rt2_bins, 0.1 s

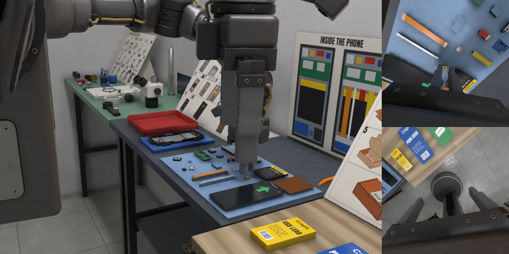R 319 -161 1061, 0 0 -100, -31 -95 0, 110. L 563 236 815, 0 0 -100, 89 46 0, 16. Base. Camera 135 -508 1188, 34 89 -30, 94 -35 1

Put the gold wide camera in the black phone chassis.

0 128 128 128 128 128 128 0 128 128 128 128 128 128 219 128 128 128
